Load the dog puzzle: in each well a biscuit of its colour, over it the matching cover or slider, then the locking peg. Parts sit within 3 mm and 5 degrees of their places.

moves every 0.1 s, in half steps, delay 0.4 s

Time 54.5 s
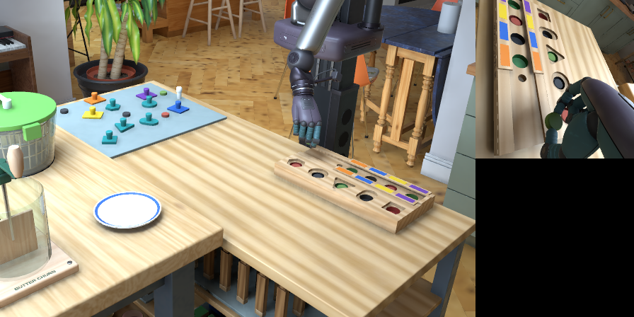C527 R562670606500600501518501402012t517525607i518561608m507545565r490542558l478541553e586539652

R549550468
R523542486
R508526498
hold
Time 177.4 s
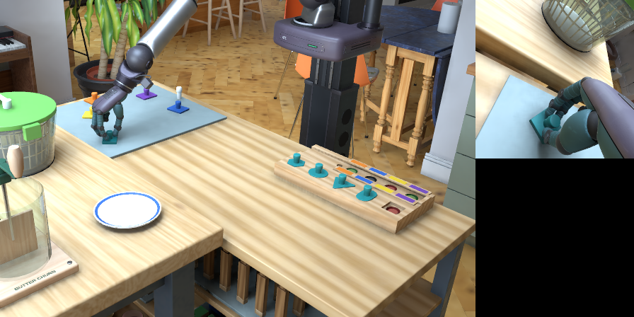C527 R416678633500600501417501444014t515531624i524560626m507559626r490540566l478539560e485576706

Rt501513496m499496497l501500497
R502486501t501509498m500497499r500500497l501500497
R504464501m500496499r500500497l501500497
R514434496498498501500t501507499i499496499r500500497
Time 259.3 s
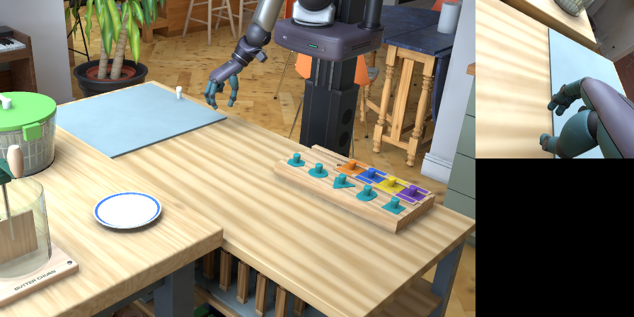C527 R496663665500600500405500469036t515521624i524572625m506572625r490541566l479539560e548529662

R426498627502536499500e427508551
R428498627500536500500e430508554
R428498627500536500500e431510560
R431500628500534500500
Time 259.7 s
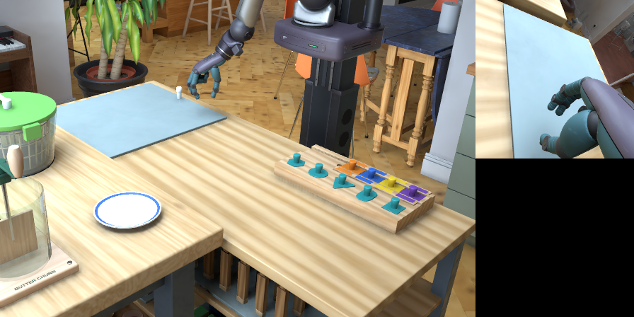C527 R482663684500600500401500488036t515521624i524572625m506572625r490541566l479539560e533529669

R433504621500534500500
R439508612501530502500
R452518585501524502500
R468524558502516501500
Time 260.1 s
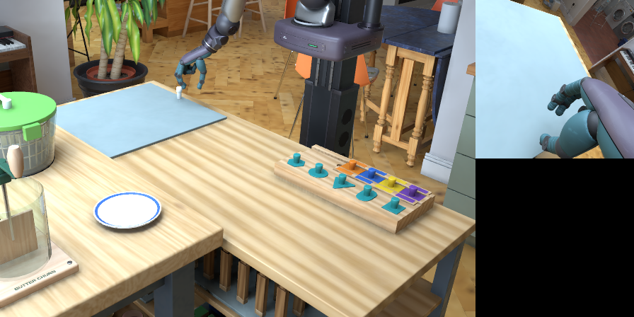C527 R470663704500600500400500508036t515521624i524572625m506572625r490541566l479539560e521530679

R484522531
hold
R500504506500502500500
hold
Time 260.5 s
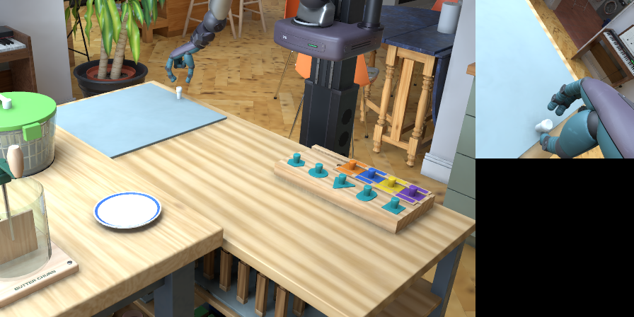C527 R461665722500600500403500524036t515521624i524572625m506572625r490541566l479539560e511533689

hold
hold
hold
hold
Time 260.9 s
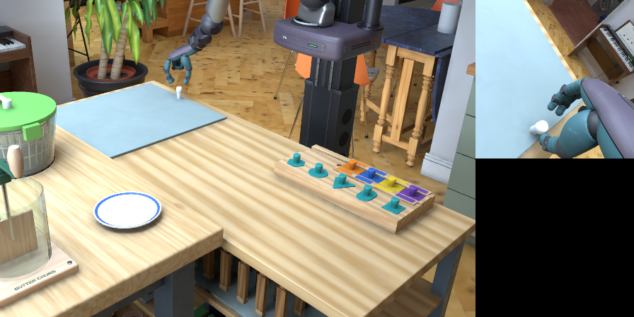C527 R459668724500600501404500527036t515521624i524572625m506572625r490541566l479539560e508536690

R504500499
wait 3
R502498501
hold
hold
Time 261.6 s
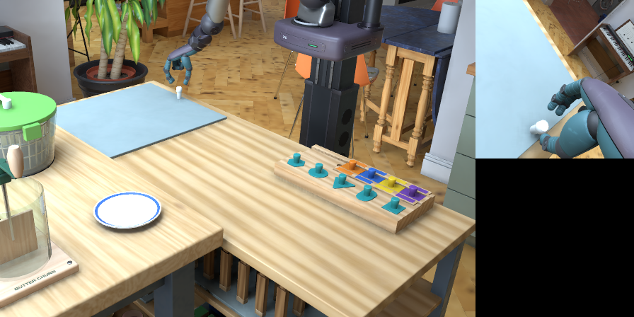C527 R459668724500600501404500527036t515521624i524572625m506572625r490541566l479539560e507536690

R502516501t500505500i500495500m500496501
R504532501498500501500
R504542501t500505500i500495500m500495500
R502536501t500505500i500495500m500494500
R502522501t500504500i500495500m500494500
R502510501t500504500i500495500m500495500
Rt500504500i500494500m500494500
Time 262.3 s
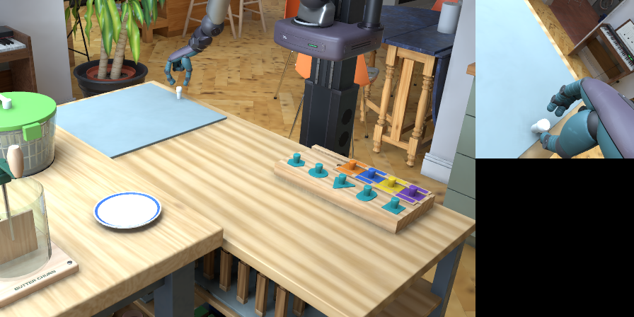C527 R460670724500600501404500527029t515525624i524569625m506569626r490541566l479539560e506538689

Rt500504500i500495500m500494500
Rt499500500i500494500m500499500
Rt500504498i499498499m500498498
Rt500510497i499498498m500497497r500500498l500501498
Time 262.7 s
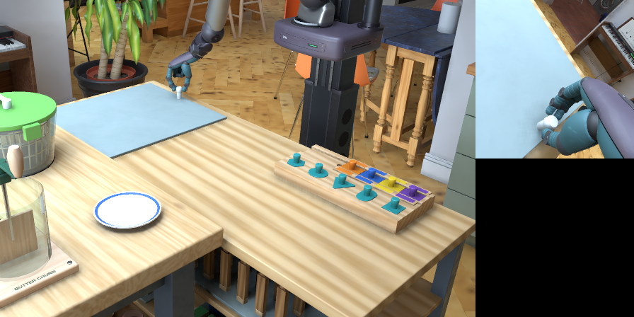C527 R460674724500600500404500527018t515529624i524563626m506563626r490541566l479539560e503542689

Rt501513496i499498498m500495497r500500497l501500497
Rt501509498m500496499
Rr500500497l501501497
R501488502i499496499r500500497l501500497
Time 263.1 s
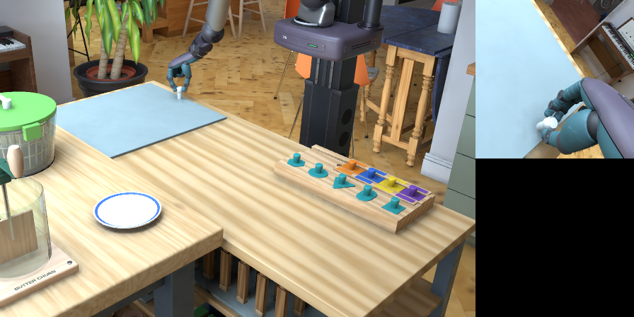C527 R460674724500600500404500527016t515529625i524559626m506561626r490541566l479539560e503542689

R502466499
R506438490500496500500t501509498r500500497l500500498
R518414474500490500500i499495499m499495498l500500498
R532410448501484502500r500501497
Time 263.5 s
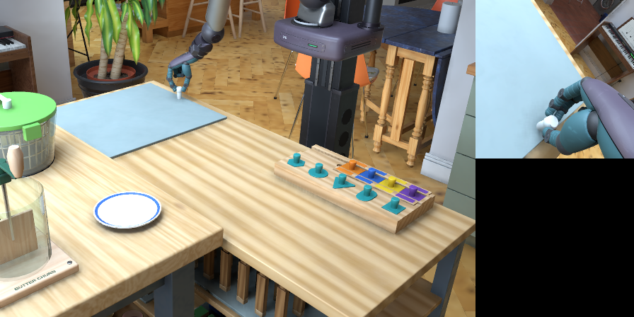C527 R460674724500600500404500527014t515531624i524560625m507561625r490541563l479539557e503542689

R549426419502476501500r500501497l500501498
R562452392503470503500t501510497
R569476380503466503500r499501498e586478427
R573490377503464503500l500501499e583492424
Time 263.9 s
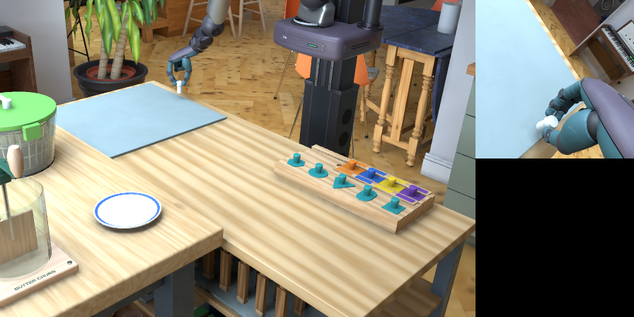C527 R460667722500600500403500525014t516531624i523560625m506561626r490541560l479540554e508535690

R575498376503462503500t500510497r499501499e582498426
R575498376501462504500e584500434
R576500376501462504500
R579500379501464504500
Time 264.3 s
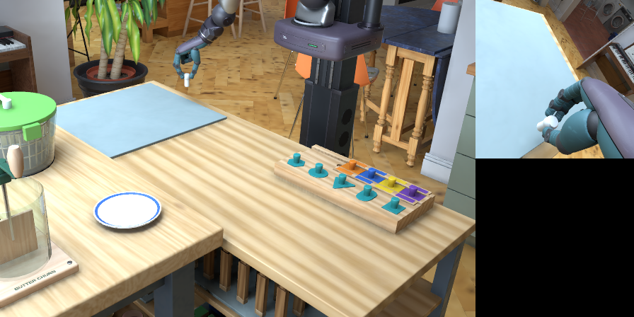C527 R469657707498600501401498511014t516532624i523560626m506561625r490542557l479541552e523525683

R582500383501464504500
R587500385501464504500i499494498m500495498
R590498389499462504500
R595500392499462504500
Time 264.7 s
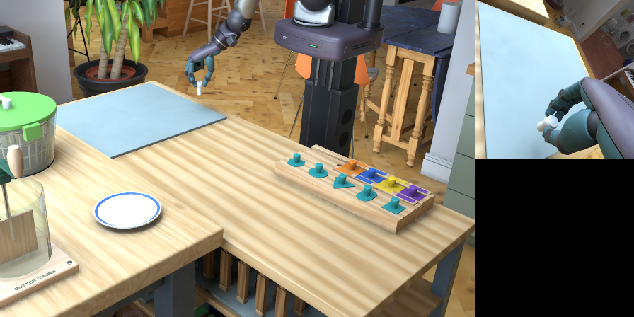C527 R481657687495600502401496489014t515532624i523560626m506561625r490542556l478541551e537525671

R598498395499462504500
R601500398499464504500
R604500402499464504500
R607500405499464504500e604506495
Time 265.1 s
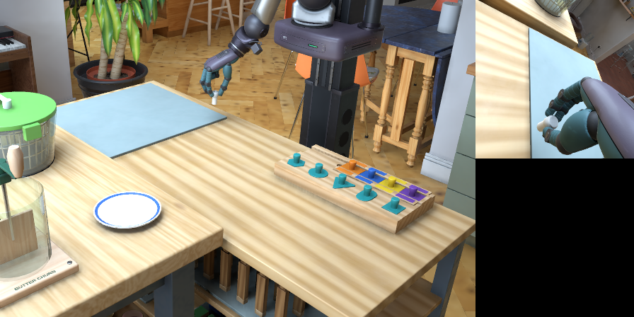C527 R494657667493600502405494469014t515532624i523560626m506560625r490542556l478541551e553526664

R609500406499462502500e602506502
R611498410499462502500e600508508
R613498414499464502500e595508514
R614498416499464504500e590508517
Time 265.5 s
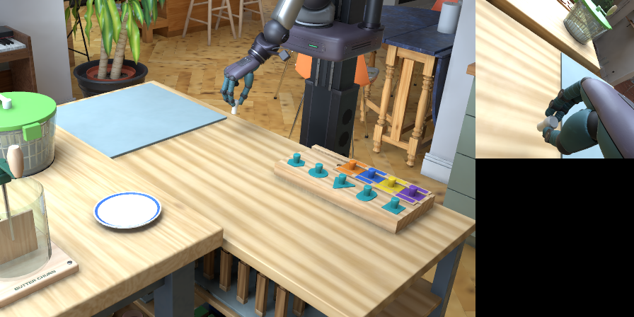C527 R510657650490599500414491450014t515531624i523560626m506560625r490542556l478541551e569526661

R616498417497464505500e586510520
R619500418497462505500
R619500420497462503500
R619498420497464503500
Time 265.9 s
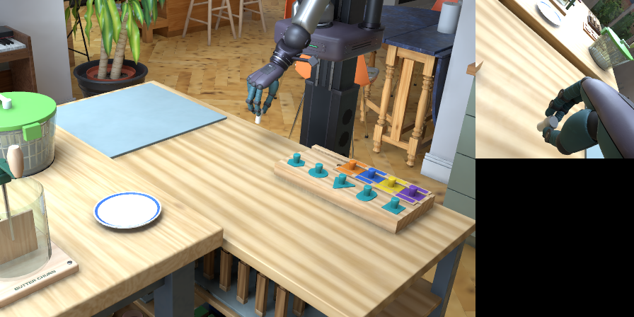C527 R528657635488599497426489433014t515531624i523560626m506560625r490542556l478541551e586527662

R619498420499464502500
R620500422499464502500
R618504421497462503500
R611516427497466503500
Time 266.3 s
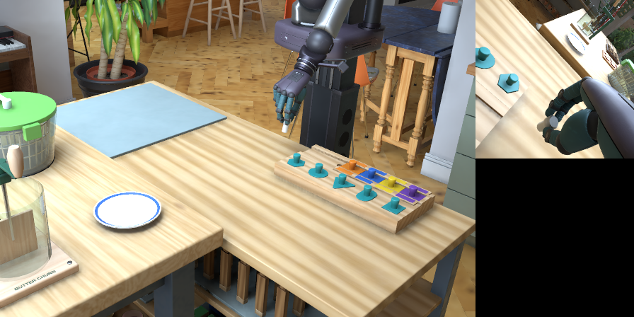C527 R547657621486599494442487420014t515531624i523560626m506560625r490542556l478541551e599529665

R598532434497470503500
R574546453499478502500
R546552471498486501500
R520544489
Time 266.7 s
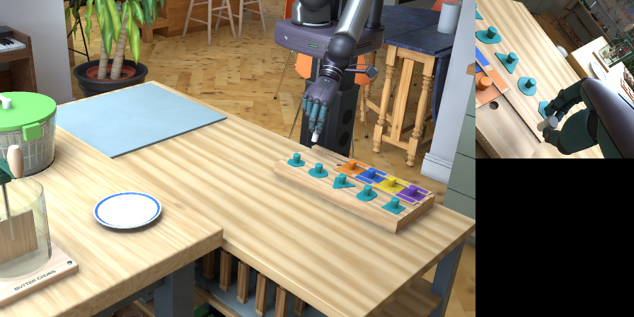C527 R567657607486599490460485410014t515531624i523560626m506560625r490542556l478541551e609532668

R505528497498496499500
hold
hold
hold
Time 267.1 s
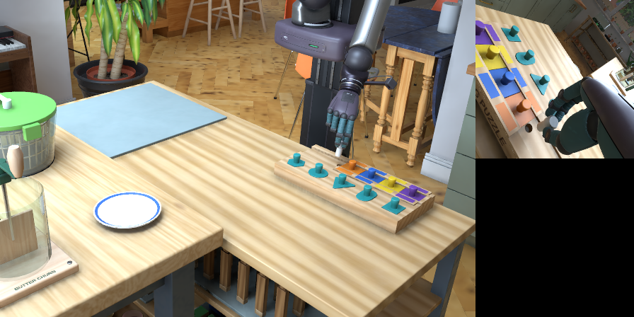C527 R580663598486598487473484405014t515531624i523560626m506560625r490542556l478541551e615539666

hold
hold
hold
R497498505
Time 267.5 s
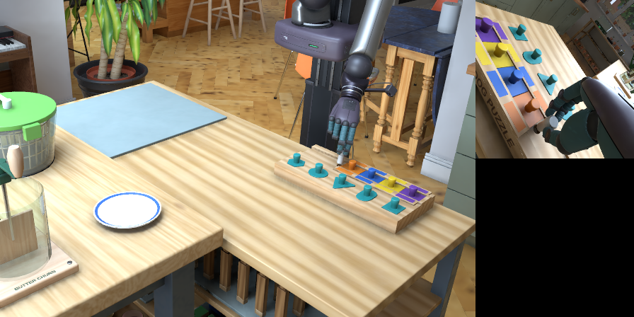C527 R581667597487598486475483405014t515531624i523560626m506560625r490542556l478541551e614542663

hold
hold
R499498502
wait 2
R501502502498500501500
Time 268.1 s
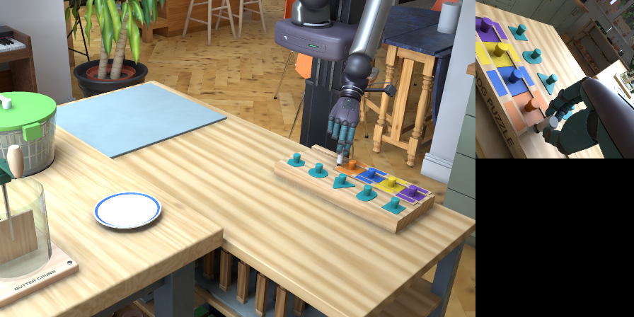C527 R581667597487598486475483405014t515531624i523560626m506560625r490542556l478541551e614542663

R501506504
R501510504
R501510504498498501500
R501508504
R501504504499500498500
R501504504505500495500
R498504499510500489500
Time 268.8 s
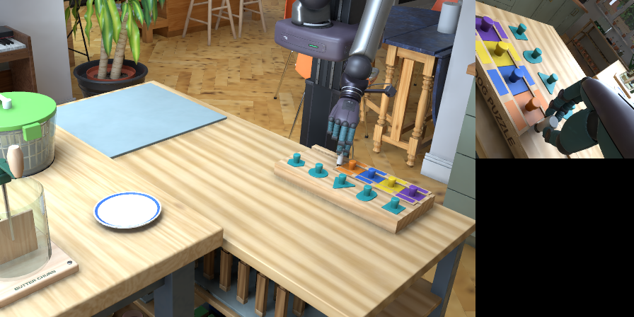C527 R581668597487598486475483405014t515531624i523560626m506560625r490542556l478541551e614543663

R493506496514500484500
R490510492518500481500
R488512493518500483500
R490512494515500486500
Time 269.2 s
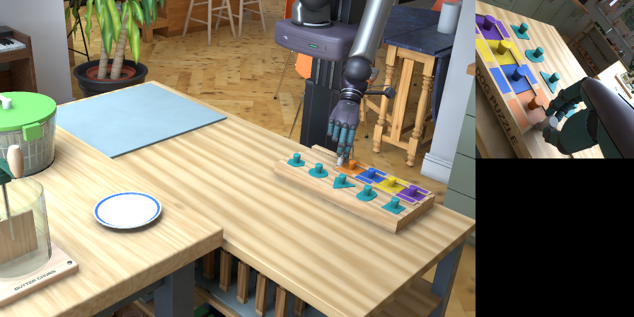C527 R582669598487598485475483405014t515531624i523560625m506560625r490542556l478541551e614543662

R493508498
hold
hold
hold
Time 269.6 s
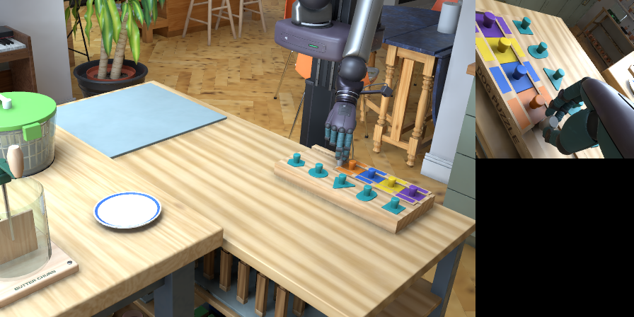C527 R581671597496600494474493404014t515531624i523560625m506560625r490542556l478541551e602540657

Rt500508498i500495498m500496498
Rt500503499i500498499m500499499
Rt500499500i500501500m500501500
R501498502t500497500i499504500m500503500
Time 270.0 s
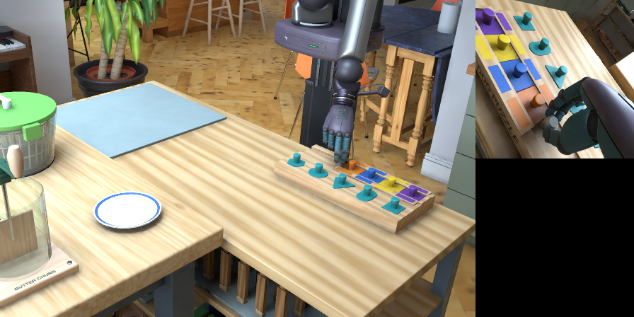C527 R580672596500600498474498404014t515531624i523560625m506560625r490542556l478541551e597540655

Rt500495500i500506500m500505500
Rt500483500i500519500m500518500r500500503l500500503
Rt500483500i500519500m500519500r500499504l500499503
Rr500498507l501498506
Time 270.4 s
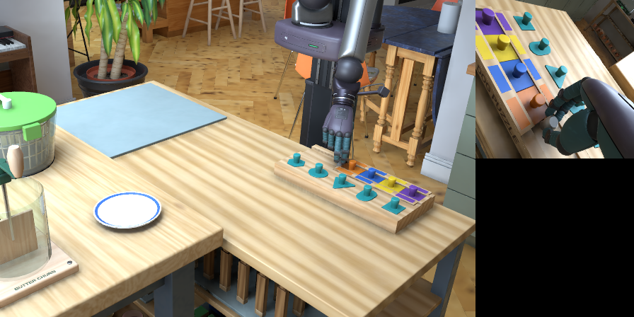C527 R580672596500600498474498404016t515530624i524561625m506561625r490542556l478541551e597540655

Rr500500504l500499504
Ri500501500r500500504l500500503
Rr500500502l500500502
Rr500500502
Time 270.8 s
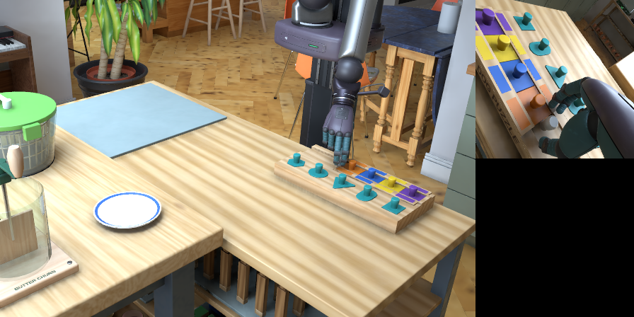C527 R580672596500600498474498404049t515515624i524579625m506579625r490542559l478541553e597540655

R499496502r500500502
R499478502r500500501l501500501
R499456502r500499501
R499426504
R494406510l500499501
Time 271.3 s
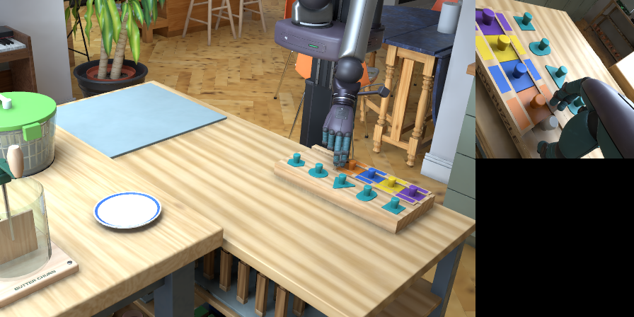C527 R580672596500600498474498404056t515511624i523582625m506582625r490541564l478540558e597540655

R483392521
R466392534
R442412555
R422440571
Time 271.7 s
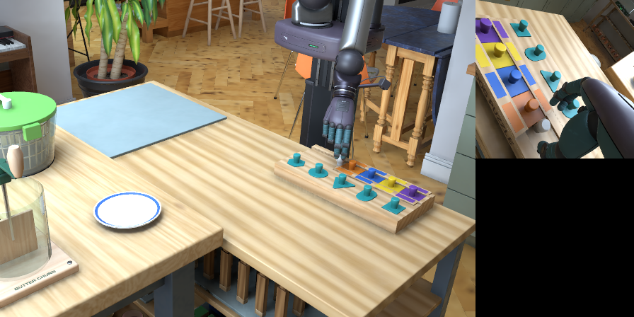C527 R580665596500600498474498404056t515511624i523582625m506582625r490540566l479540559e597535658

R408468583
R405486587
R411494584
R421498575
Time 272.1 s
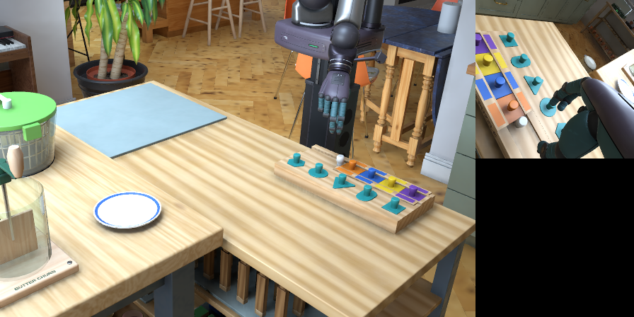C527 R574649602500600498474498404056t515511624i523582625m506582625r490540566l478539560e592522670

R437498560
R452500546e458492511
R472500528e477496508
Re490498503
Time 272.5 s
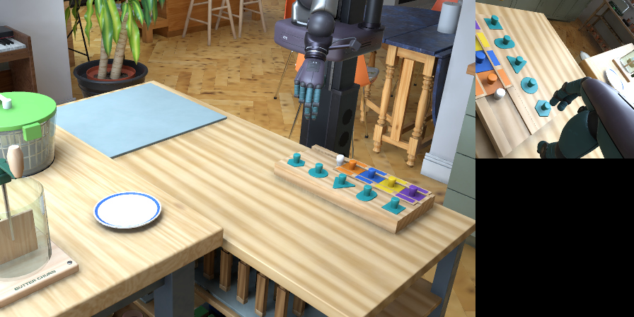C527 R559646615500600498474498404056t515511624i523582625m506582625r490540566l478539560e576514675

hold
R499498504
hold
hold
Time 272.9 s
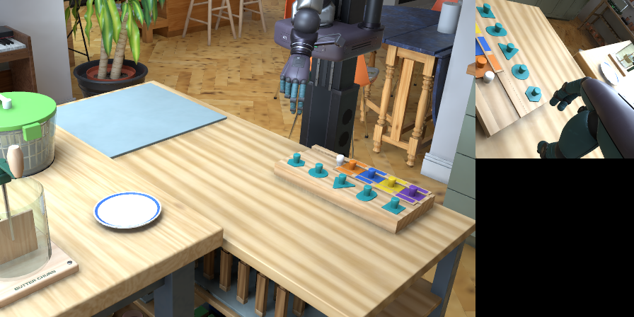C527 R551646622500600498474498404056t515511624i523582625m506582625r490540566l478539560e568512678

hold
hold
hold
hold
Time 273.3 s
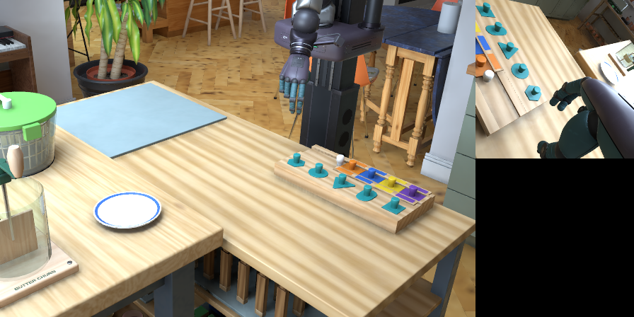C527 R551646622500600498474498404056t515511624i523582625m506582625r490540566l478539560e567512678

hold
hold
hold
hold
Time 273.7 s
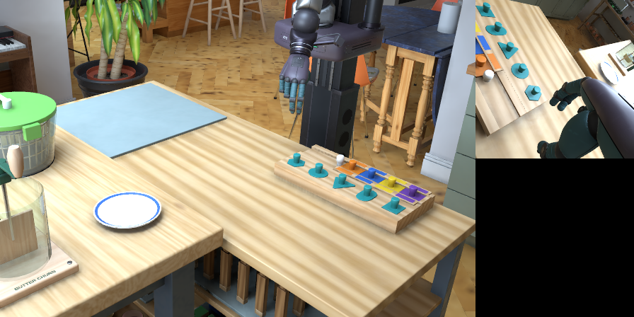C527 R551646622500600498474498404056t515511624i523582625m506582625r490540566l478539560e567512678

done
